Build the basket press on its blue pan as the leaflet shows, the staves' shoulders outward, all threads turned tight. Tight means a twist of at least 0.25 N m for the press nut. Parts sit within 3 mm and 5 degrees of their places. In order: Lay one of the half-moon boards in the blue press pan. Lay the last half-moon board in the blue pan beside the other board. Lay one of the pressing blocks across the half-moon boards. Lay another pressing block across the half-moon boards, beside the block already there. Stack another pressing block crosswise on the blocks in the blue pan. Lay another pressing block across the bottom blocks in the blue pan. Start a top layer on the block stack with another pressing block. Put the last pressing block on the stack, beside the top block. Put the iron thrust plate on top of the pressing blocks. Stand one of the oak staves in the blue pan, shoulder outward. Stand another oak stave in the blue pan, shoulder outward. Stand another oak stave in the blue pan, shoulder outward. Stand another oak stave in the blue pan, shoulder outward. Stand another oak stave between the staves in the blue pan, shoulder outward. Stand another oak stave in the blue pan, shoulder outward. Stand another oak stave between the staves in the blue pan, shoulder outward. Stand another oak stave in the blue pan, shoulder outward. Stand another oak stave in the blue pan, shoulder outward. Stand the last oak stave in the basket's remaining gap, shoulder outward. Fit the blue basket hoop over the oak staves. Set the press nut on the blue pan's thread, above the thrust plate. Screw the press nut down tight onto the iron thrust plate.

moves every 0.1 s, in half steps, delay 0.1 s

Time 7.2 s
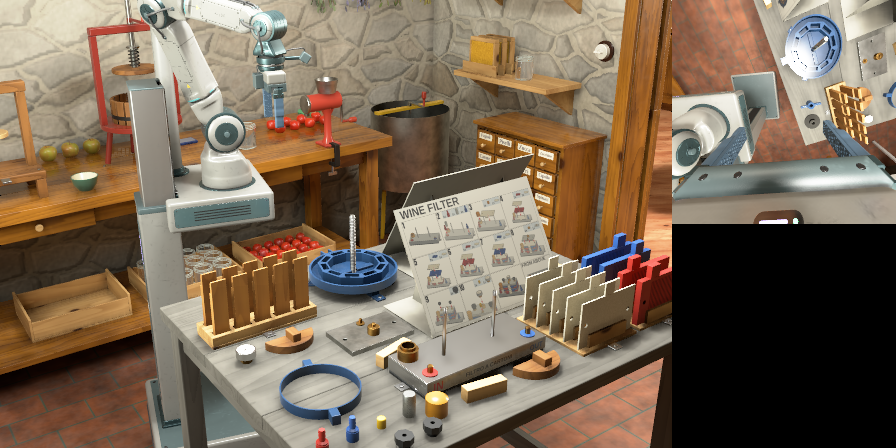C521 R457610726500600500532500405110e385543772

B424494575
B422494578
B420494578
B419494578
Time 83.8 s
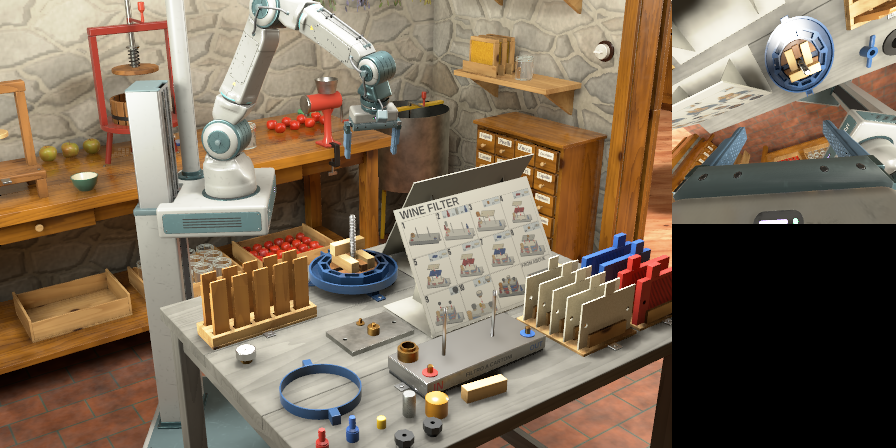C521 R523632721494597525403500474109e460544757

B562504572
R500500502 B565504575
B563504573
B557504566
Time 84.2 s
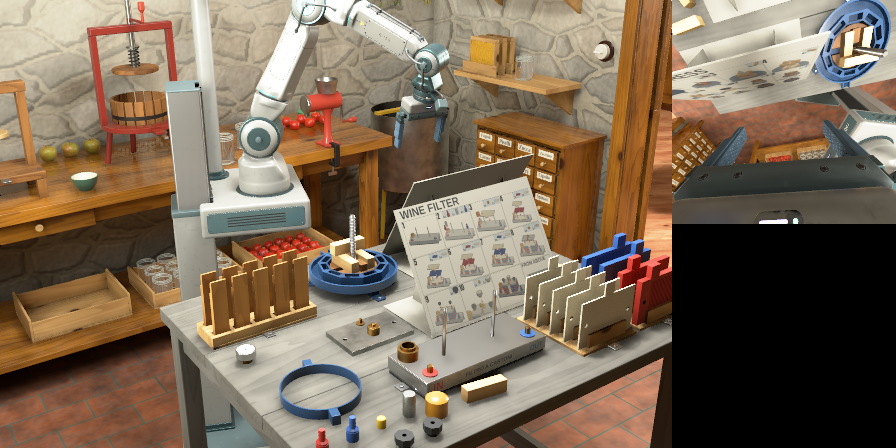C521 R555632747488597523410500455109e485544770

B548503556
B535502540
B520501520
R496498496 B510501503
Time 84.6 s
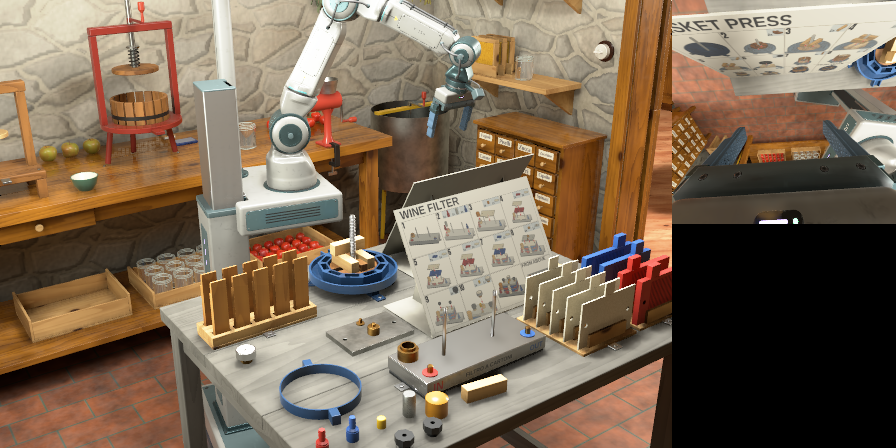C521 R576632772485597521418499442109e505544785

R496498494 B513500486
B525500472
B540499458
R506504500 B553498448
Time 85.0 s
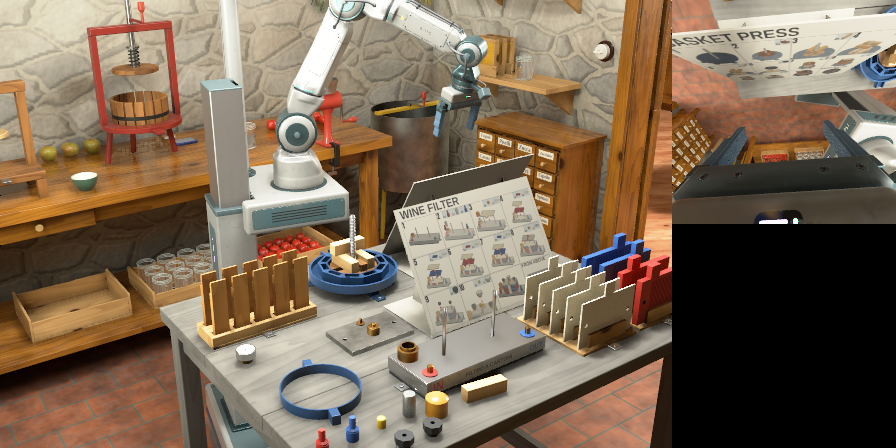C521 R581632768486597522416500446109e510544785

R500500498 B562497438
B567496434
B568496431
R500500498 B566496434
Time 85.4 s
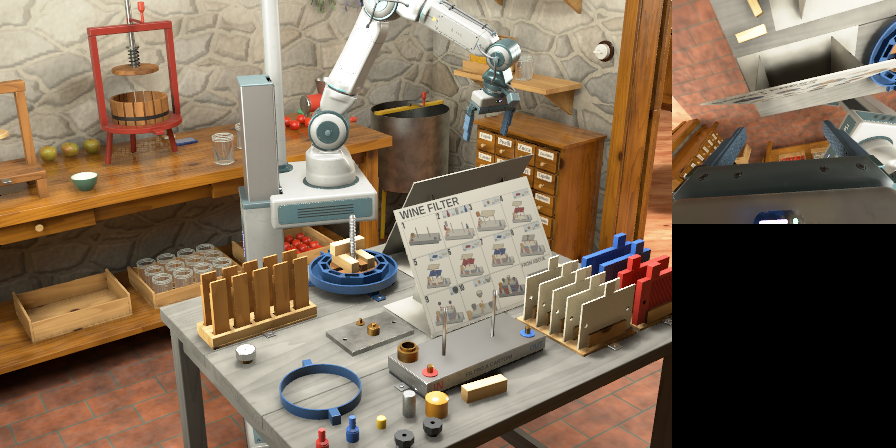C521 R601632754490597524408500461109e532544783

B560496440
B551497448
B540498460
R498498502 B526499476
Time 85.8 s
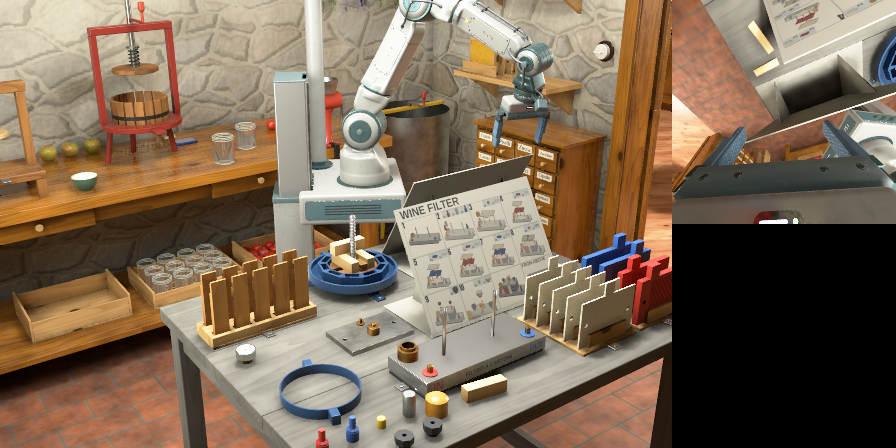C521 R617632736494597525403500476109e555544776

B512499490
R498498504
hold
hold
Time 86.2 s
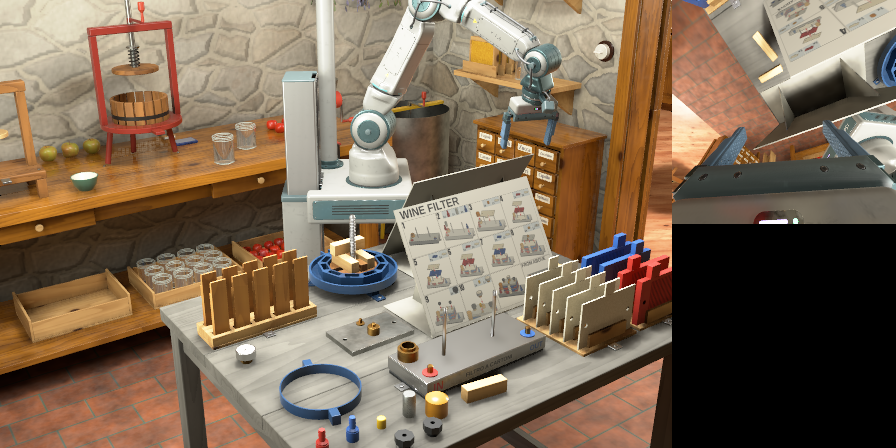C521 R620632733495597525402500479109e561544774

hold
hold
hold
hold
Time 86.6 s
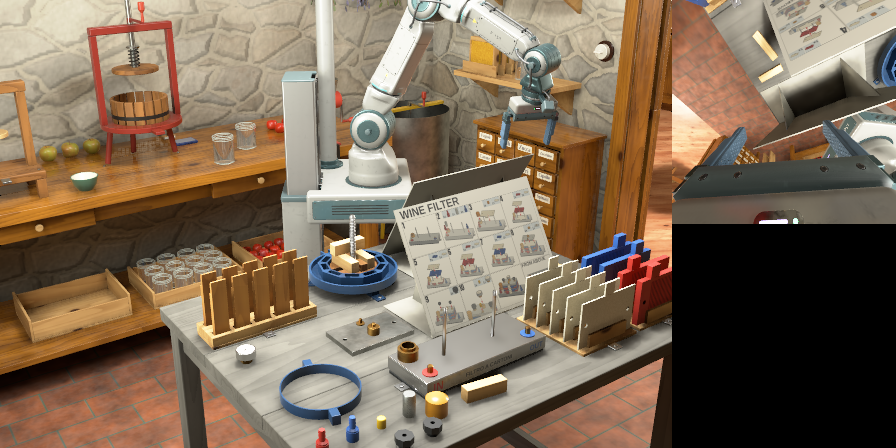C521 R620632734494597525402500479109e561544774

R510474503500490500500 B500500500
R520452503500478500500
R540454506502456500500
R552486509504442502500
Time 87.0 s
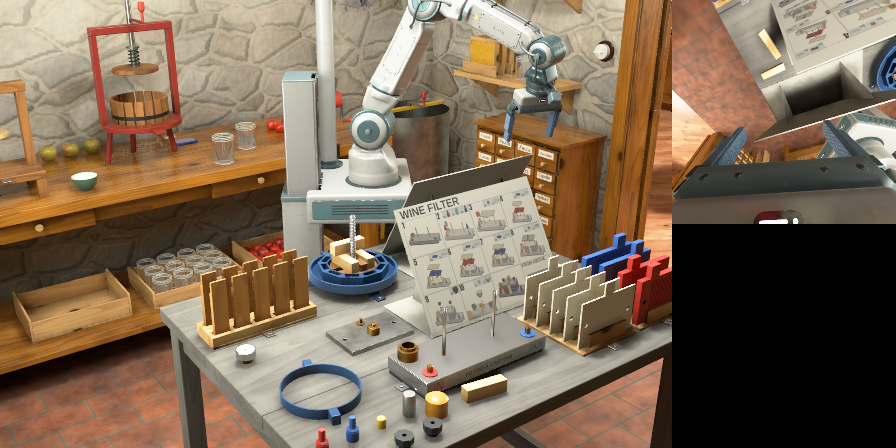C521 R622626734492597525405500469109e561544774

R548538509502450502500
R530584506502468502500
R510608503500486500500
R502612500
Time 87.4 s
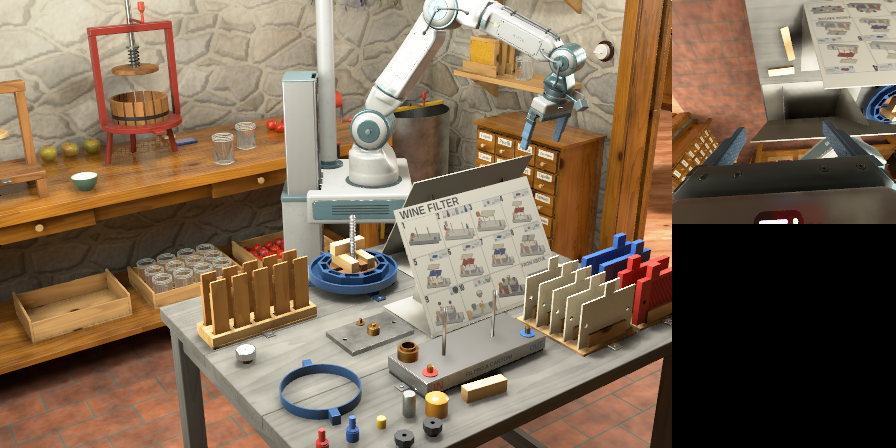C521 R630635736484596523418500442109e571550772

R500612500
R500610500
R500612498
R500612498
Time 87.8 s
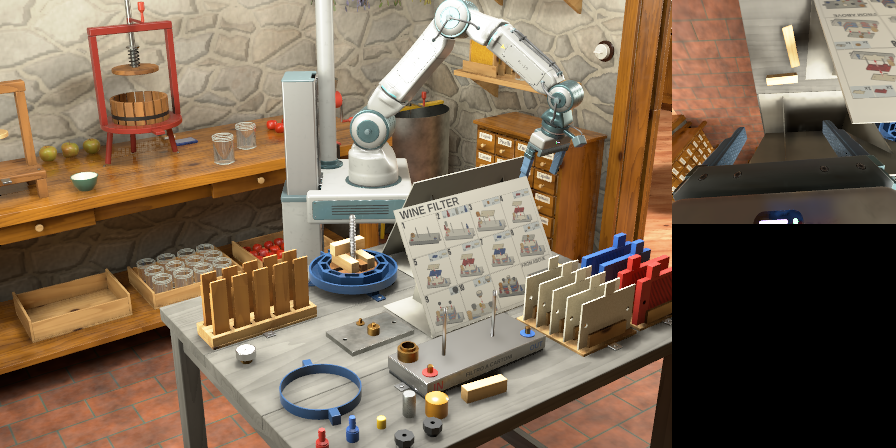C521 R630658736484596522419500442109e578555769

R500612500
R500610500
R500610500
R500606500
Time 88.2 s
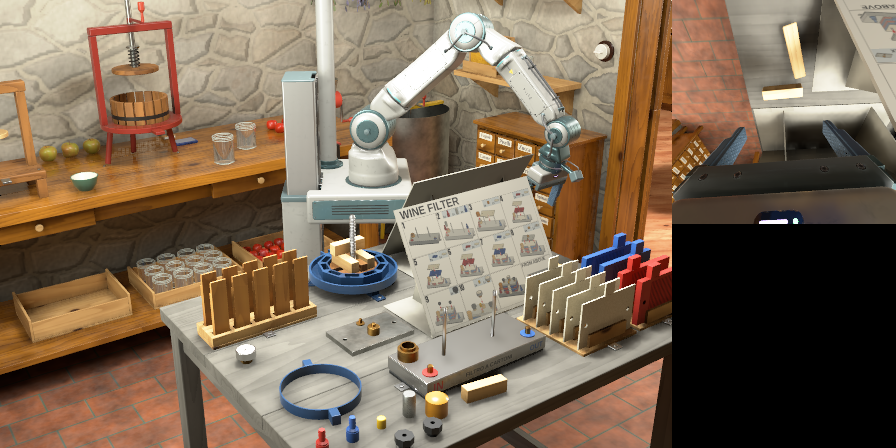C521 R630680736484596522419500442109e587564765

R500592500
R500572500
R500540500
hold
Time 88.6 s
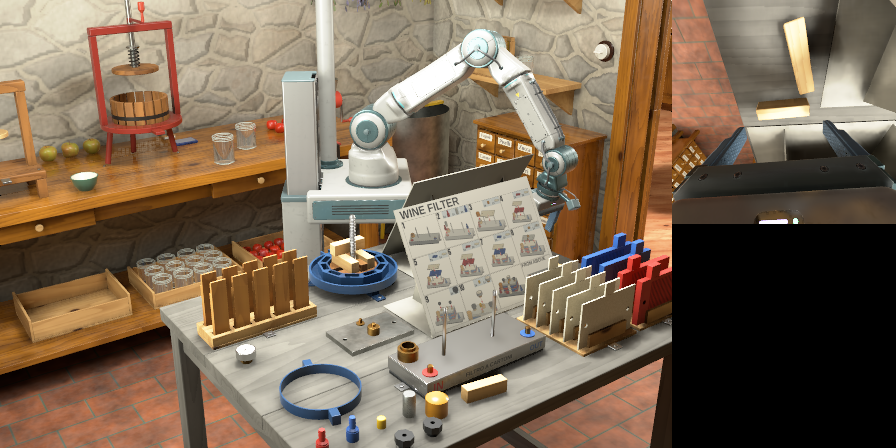C521 R630697736484596522418500442109e595574761

hold
hold
hold
R500524502
R498546504502498500500
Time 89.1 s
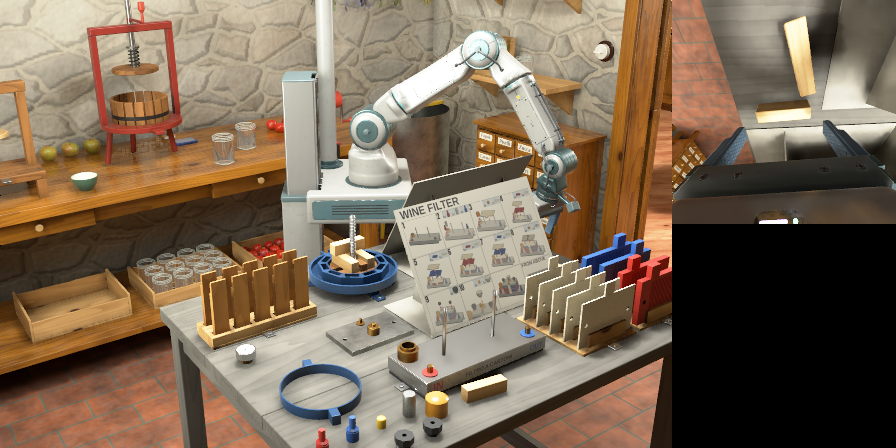C521 R630698736484596522418500442109e595575760

R498560504
R500552500
R498540500
R500528500
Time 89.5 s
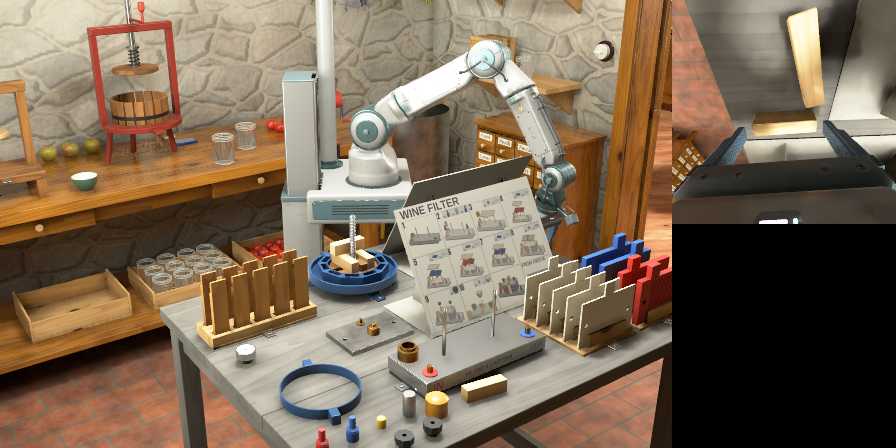C521 R630708736483596523419500441109e599581758

R500516500
hold
hold
R500498500500500500460
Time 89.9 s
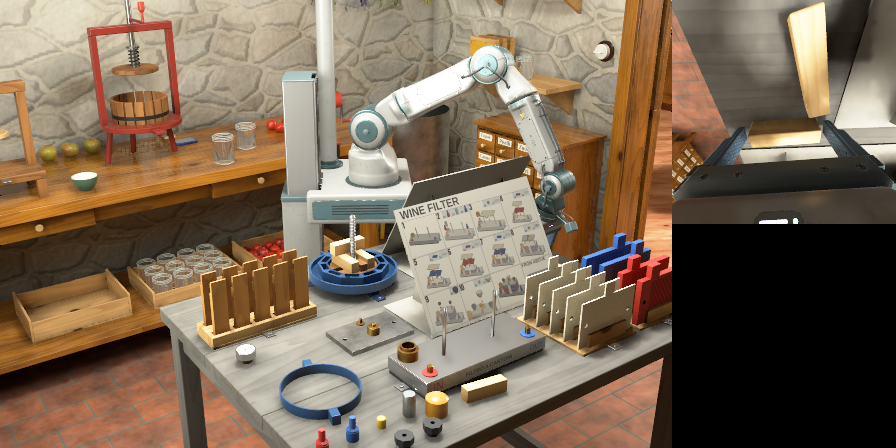C521 R630712736484596523419500441109e600584757

R500498500500500500460
R500500500500500500460
R500500500500500500490
R500500500500500500490
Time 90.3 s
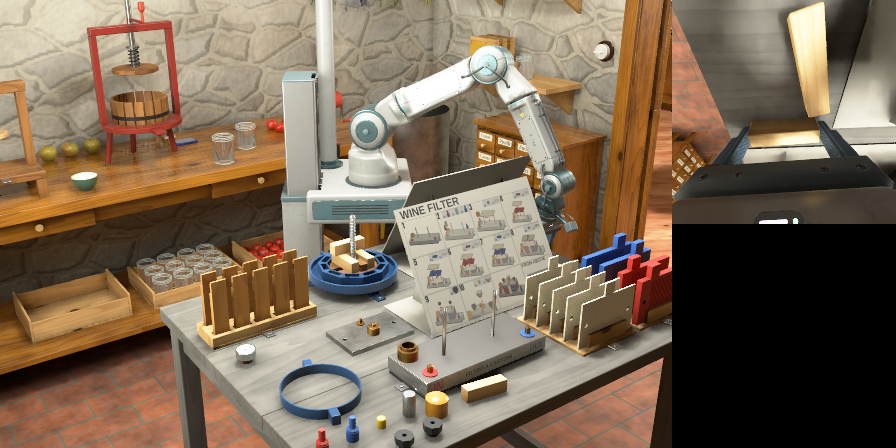C521 R630712736484596523419500441093e600584757

R500500500500500500490
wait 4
R500468500
R500432500
R500400500
R498388500500500500500
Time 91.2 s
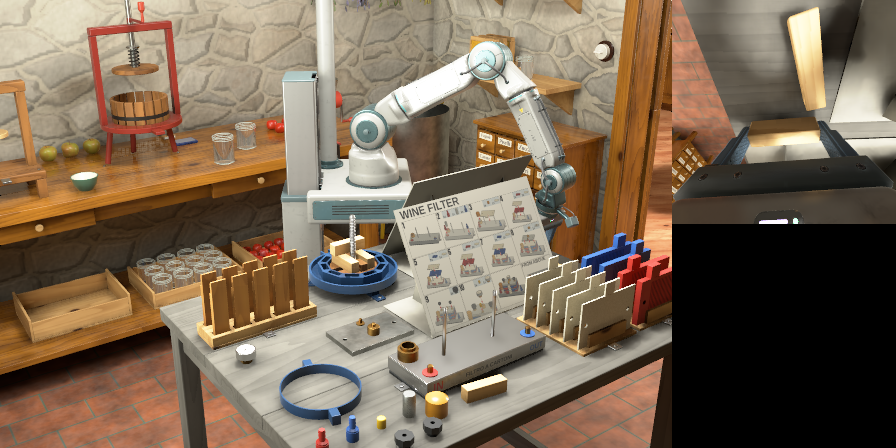C521 R630706736484596523419500441093e598579758

R500380498
R498380500
R498380502
R500382500
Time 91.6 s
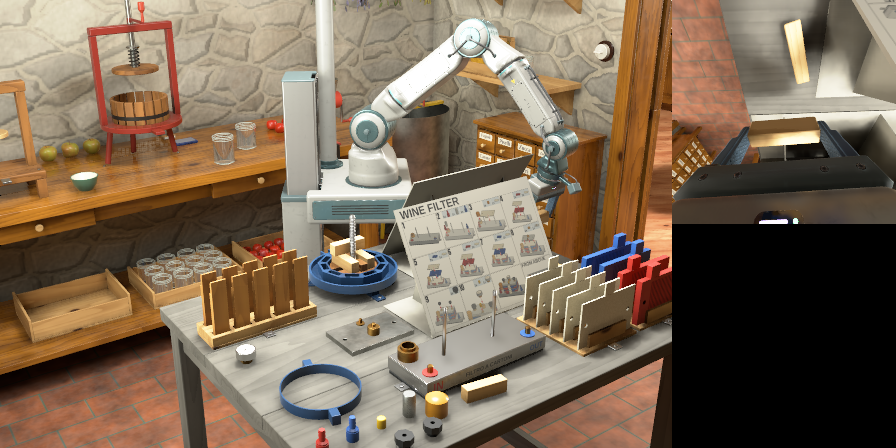C521 R630683736484596523419500441093e589566764

R500380500
R500382500
R496382500
R492384498
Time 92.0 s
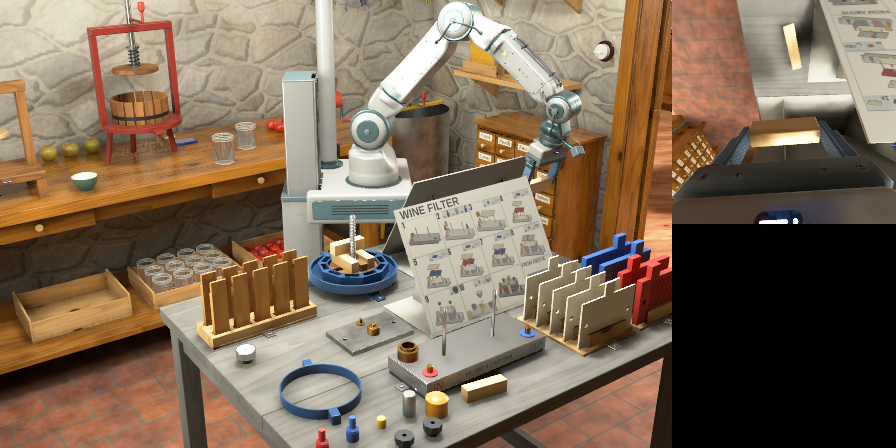C521 R630659736484596523419500441093e579556768

R471392490
R445406485500502500500
R415438475
R396468470
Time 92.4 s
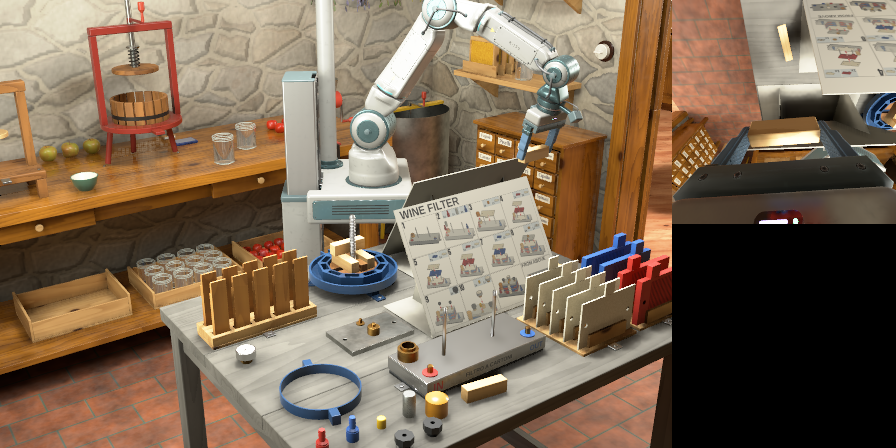C521 R625637734484596522419500442093e568548771

R388490467
R386500465500502502500
R386504465
R386504467
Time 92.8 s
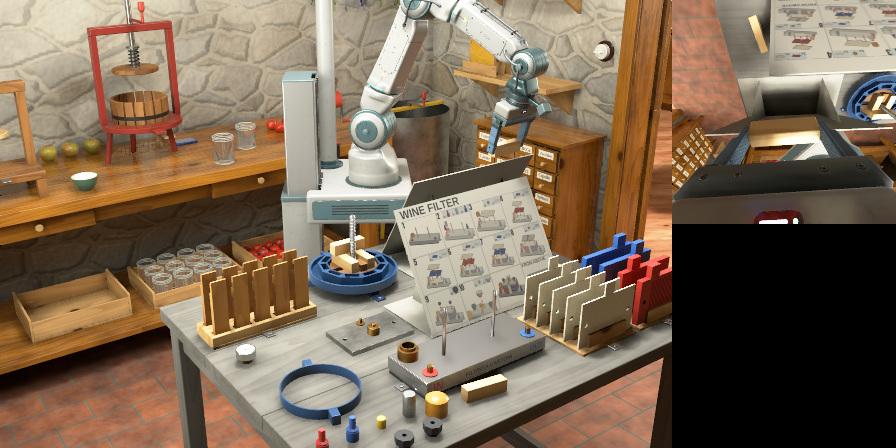C521 R603633728485596523418500442093e554542772

R386504467
R386504467500502500500
R386504465
R386502465
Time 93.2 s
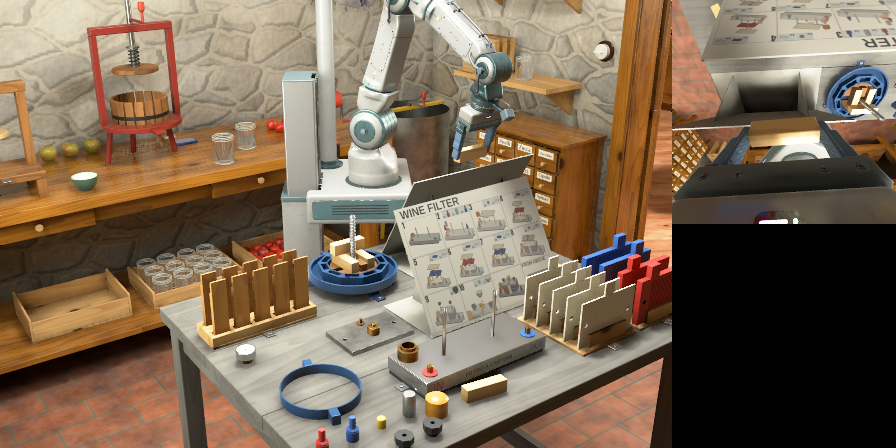C521 R580634721485596523418500443093e544539773

R386502467500502502500
R386504467
R386504465
R386504465
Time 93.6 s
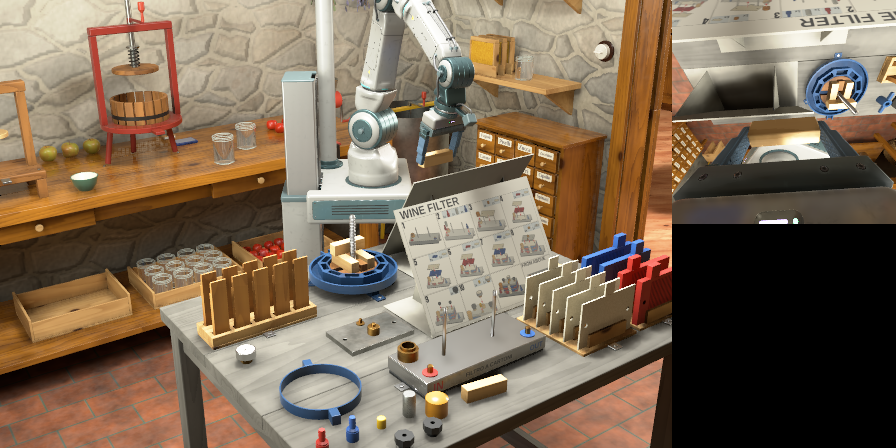C521 R557634714485596523417500444093e537538774

R386502467500502500500
R386504467
R388508465
R392516466
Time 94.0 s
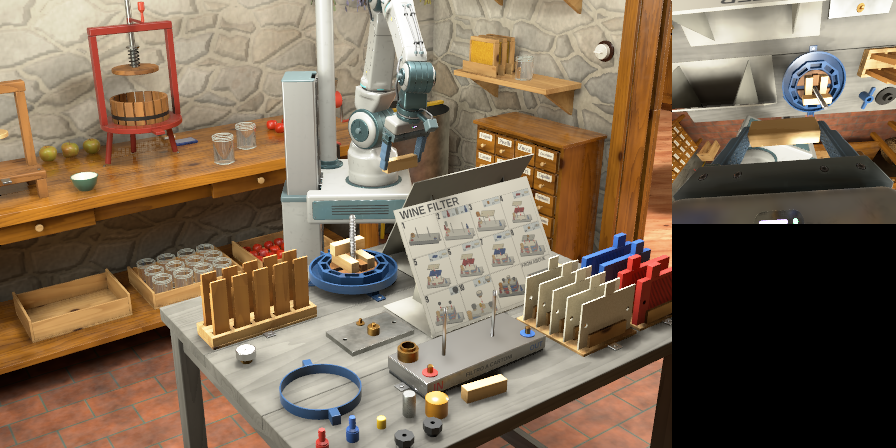C521 R534635707486596523416501445093e533538771

R402538470500502502500
R415560475
R447572485
R475572490
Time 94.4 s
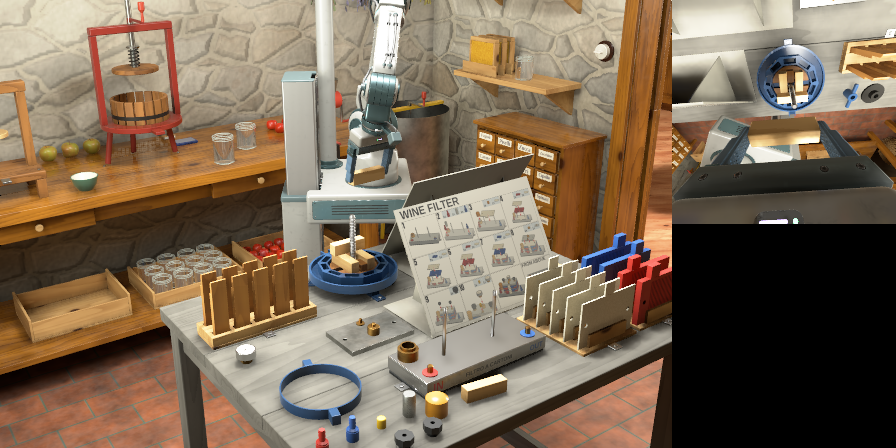C521 R514642701485596524416500446093e536540762

R492562498
R496550500
R496528498
hold
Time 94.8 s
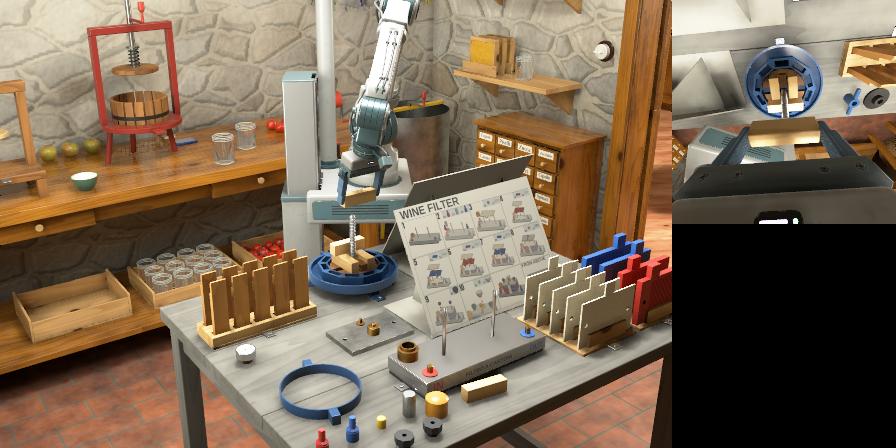C521 R510656700485596524416500446093e540544752

hold
hold
hold
R502524498
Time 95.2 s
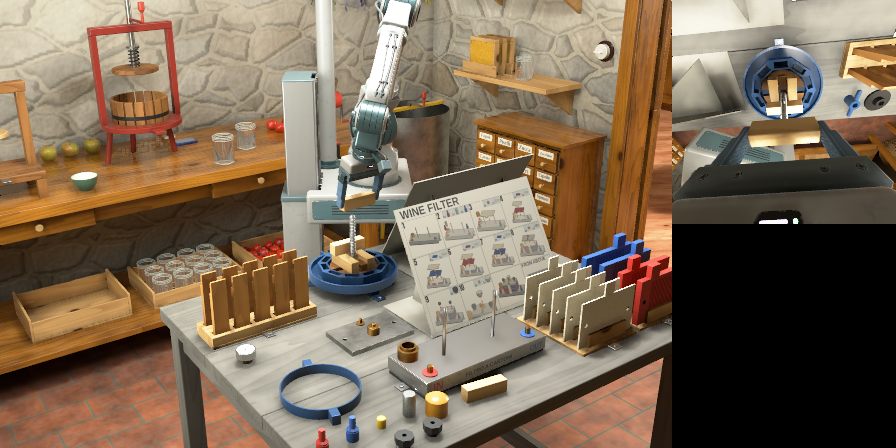C521 R510656700485596523416500446093e540544752

R502552494
R502578494
R502588494
R502594498
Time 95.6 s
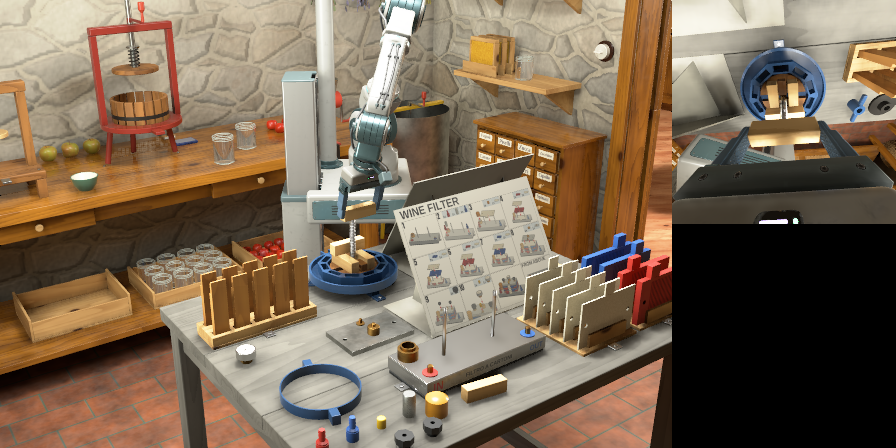C521 R510665699485596524416500446093e542548745

R500592500
R500578500
R500558500
R500530500
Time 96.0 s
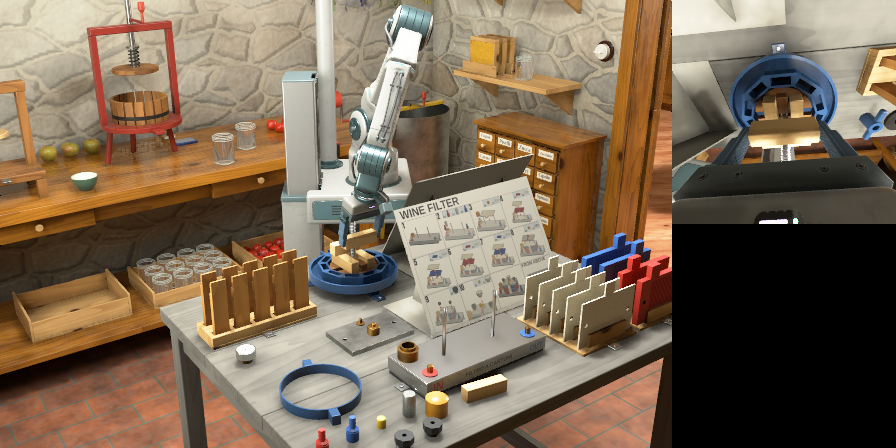C521 R511683699485596524416500446093e545557733

hold
hold
hold
hold
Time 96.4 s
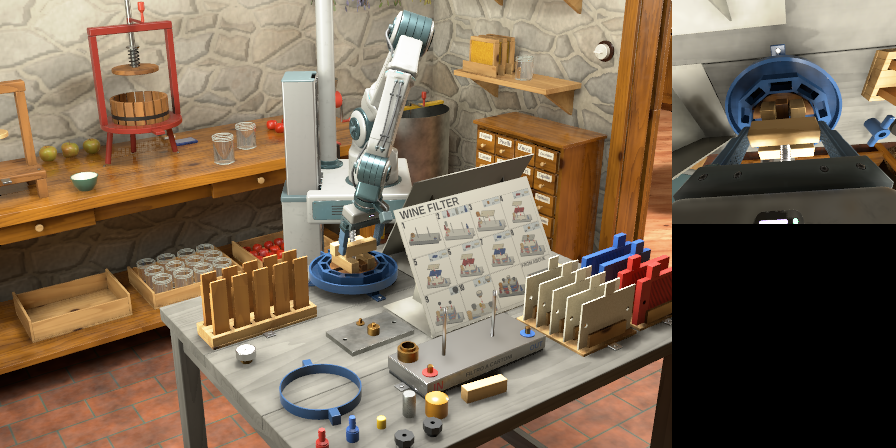C521 R511687699485596523416500446093e545559730

R498508504
R498516508
R498520508
R500516504
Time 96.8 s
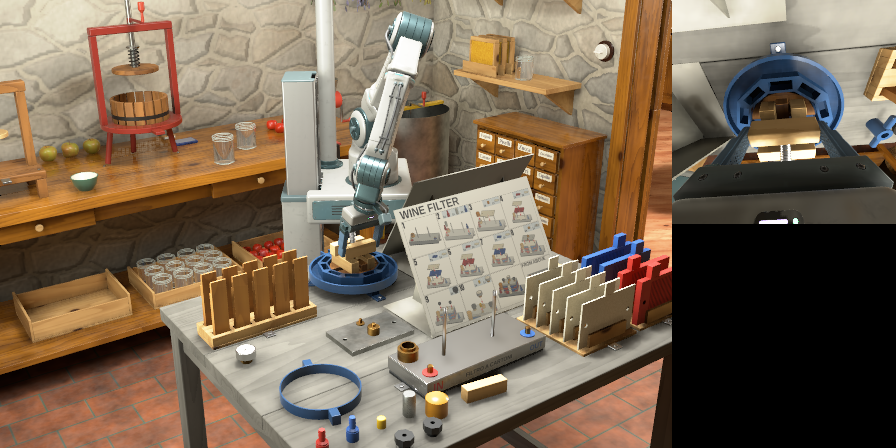C521 R510689700485596523416500446093e545560729

R500510502
hold
hold
R500502500500500500513
hold
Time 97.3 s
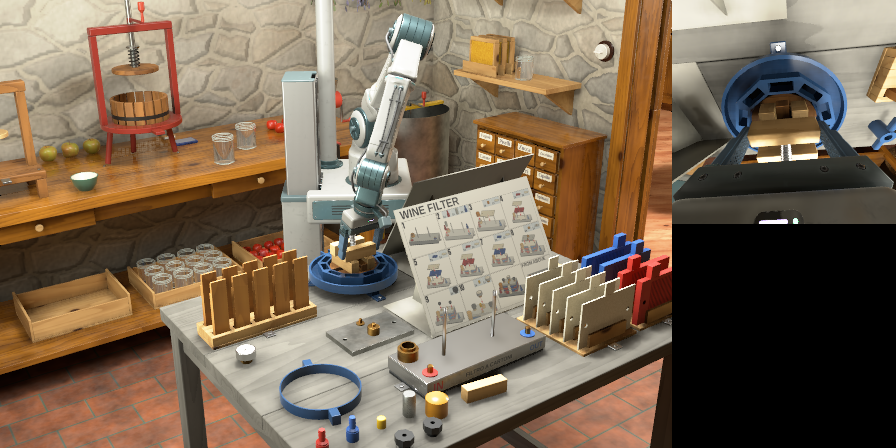C521 R510691700485596523416500446093e545561728

hold
hold
R500484500
R500458500e504476530
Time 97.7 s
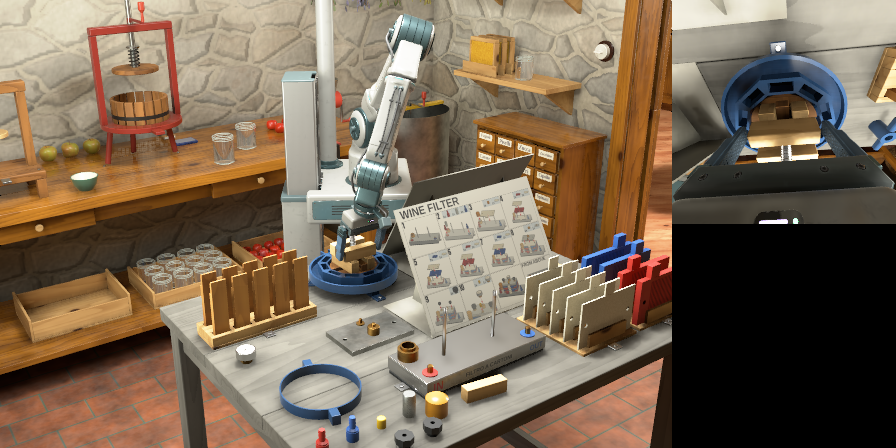C521 R510691700485596523416500446106e545561728

R500426500500494500500e503460552
R504404502502482500500
R510390503502472502500
R518384503504468502500
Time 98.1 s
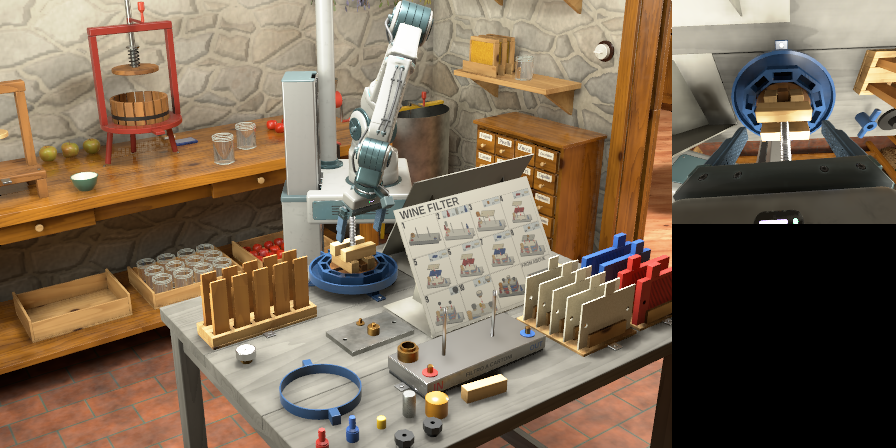C521 R511676700483596522420500440106e545554737

R532384506504464502504
R546390505504462504500
R564402508504460504500
R582416509504460504500
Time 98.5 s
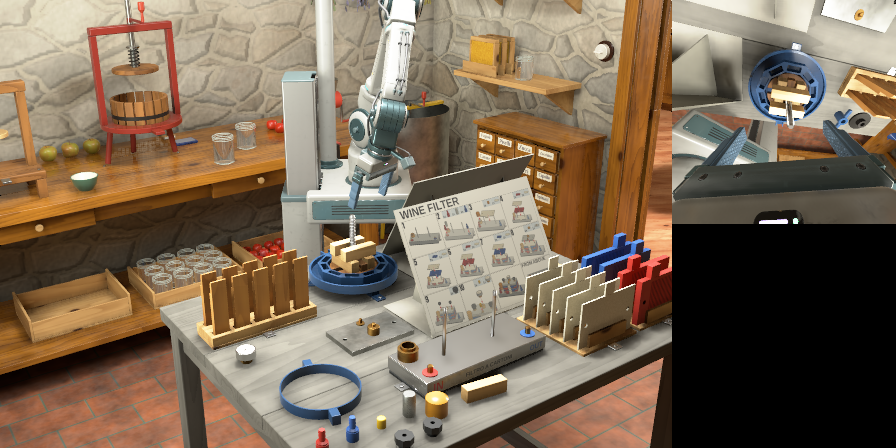C521 R518653701476595519437500422110e541543756

R595434512504458504500
R607450512504460506500
R613468515502464506500
R617482513502466504500
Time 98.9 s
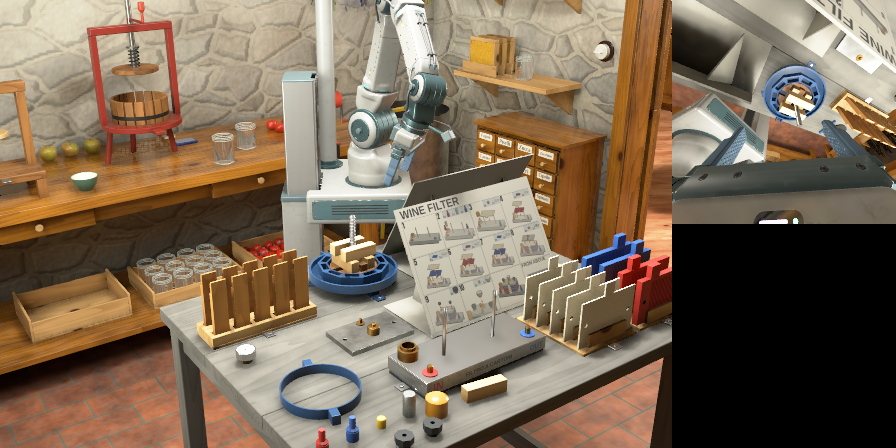C521 R537641703468594513461500408110e539539768

R617496513502468502500
R619504515502470502500
R619510515502472502500
R619512515500472504500
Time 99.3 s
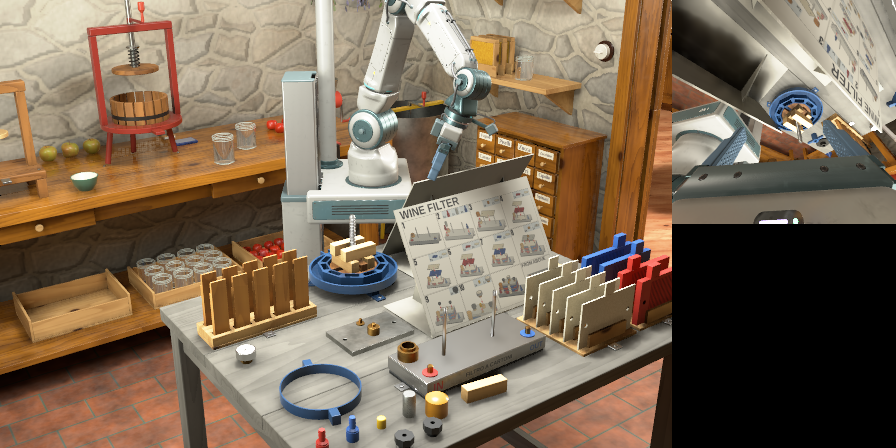C521 R561640707464593506482500402110e545540770

R619512513500472504500
R619512513500472502500
R619516515500472502500
R617520515500470502500
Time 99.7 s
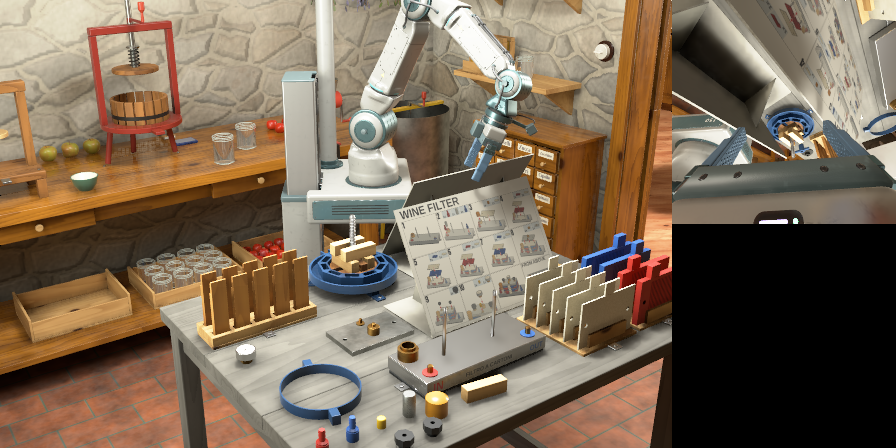C521 R585642710461592499502500400110e556544769

R617528513500470502500
R614536511500468502500
R610548510500466504500
R603560512500464504500
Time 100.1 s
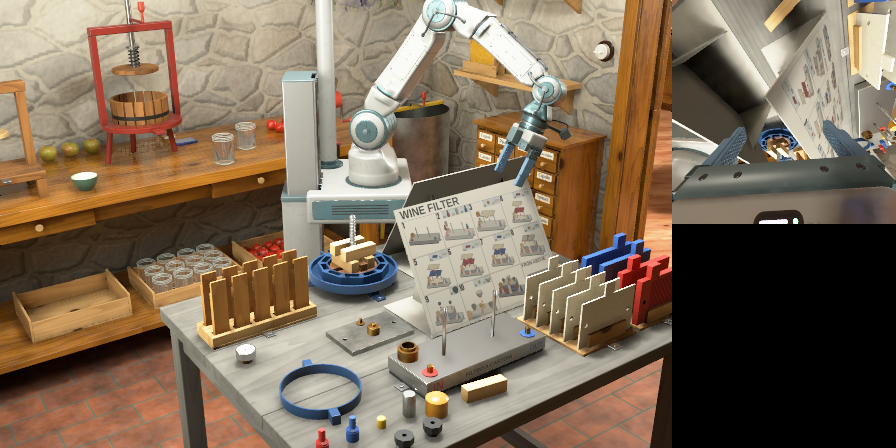C521 R608648712460591491523500403110e570550767

R594574510498464504500
R582588507498462502500
R570598504498462502500
R556606503498464502500
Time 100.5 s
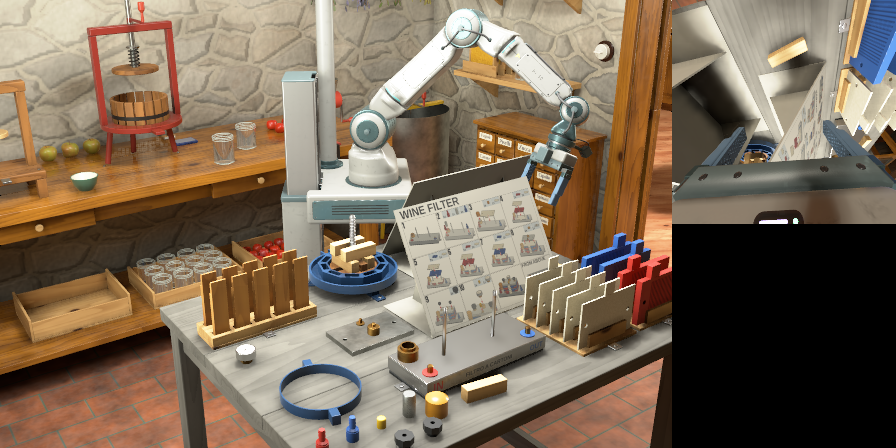C521 R628667715461590479550501413110e588564766

R544612501496466502500
R530618500496466502500
R520610499498470502500
R510592499498476502500
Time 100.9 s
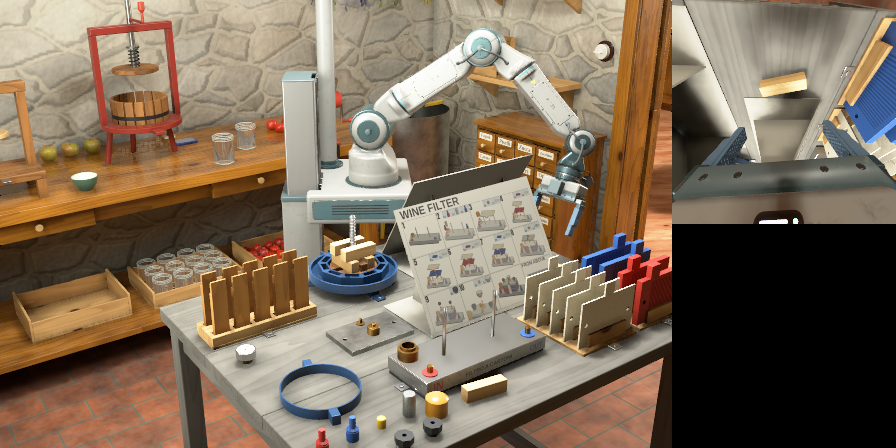C521 R634687715465589469566500425110e597574766

R504562498498484500500
hold
R500506500
hold
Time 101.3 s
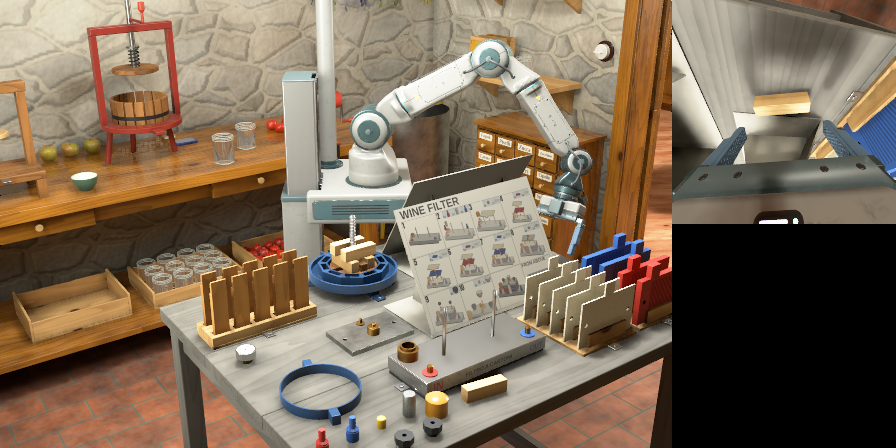C521 R635697715468588465573500432110e602581766

hold
R498524500
R498546500
R500560500
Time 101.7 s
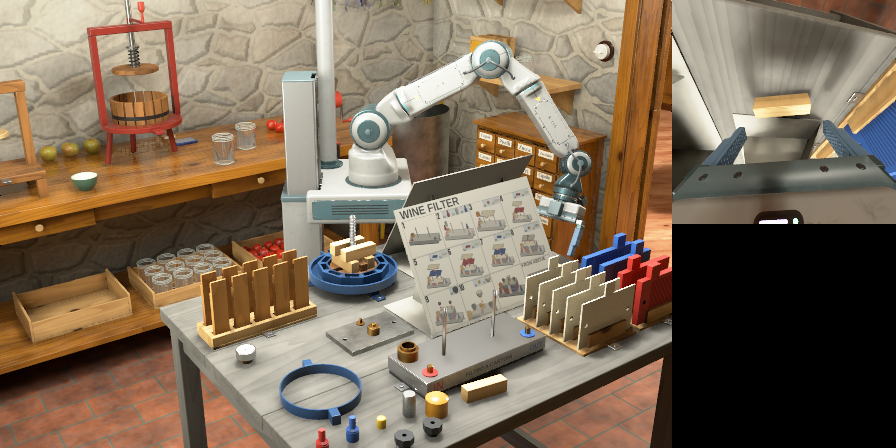C521 R635700715468588466573500432110e602582766

R502554500
R500542502e516530501
R500530500500500500460e512522503
R500514500502500500460e506510502
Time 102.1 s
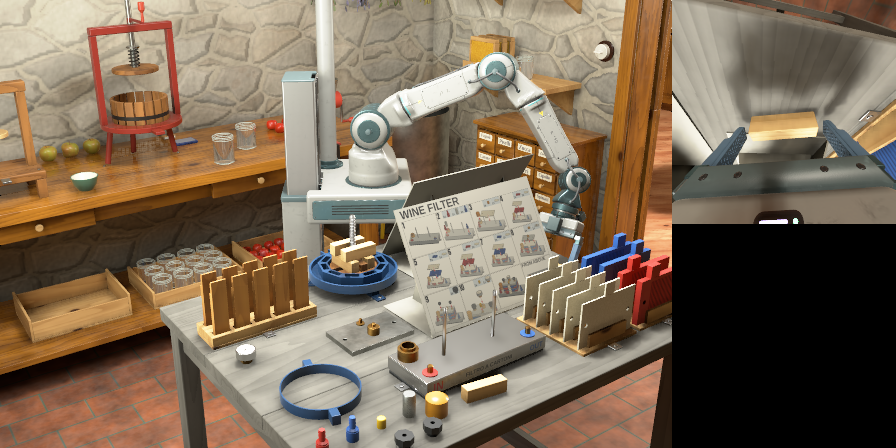C521 R635710715468588465573500431105e606589765

R500506500502500500460e502504500
R500506500500500500490e500502500
R500500500500502500490e498498498
R500472502502510500490
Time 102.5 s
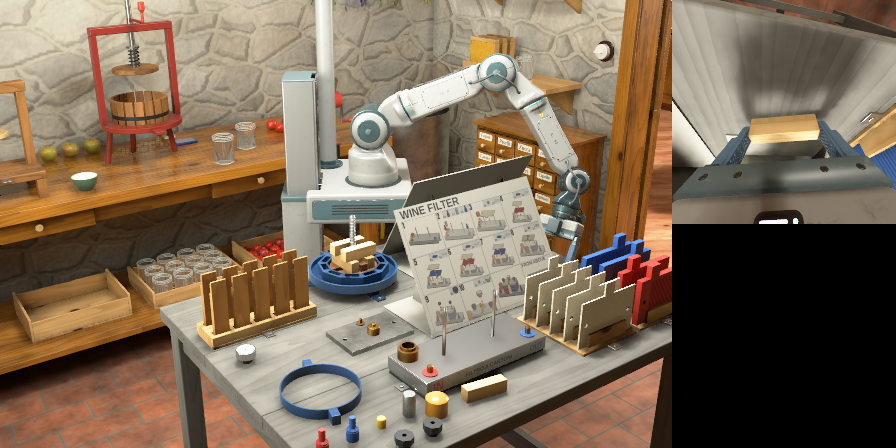C521 R635711715467588465573500431093e607591766

R498438502500520498500
R498402504500534500500
R494386504500542500500
R496378504500548500500
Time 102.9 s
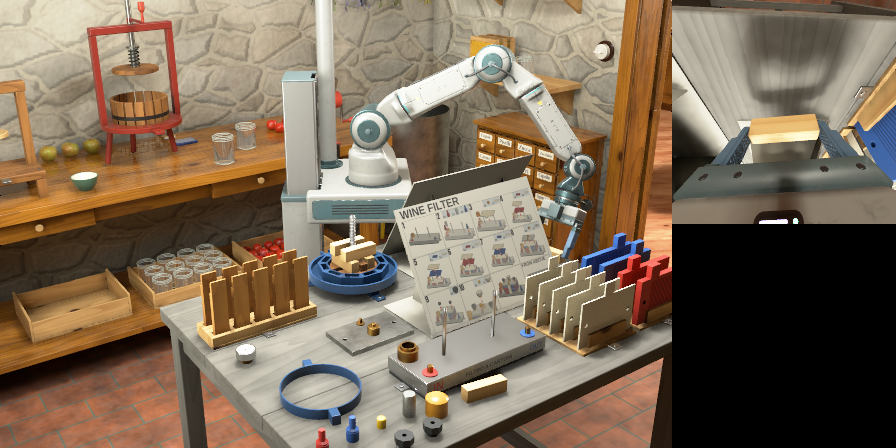C521 R635697716463588472560500420093e604585765

R496376504500550500500
R498376506500550502500
R498378506502548502500
R498378506500548502500
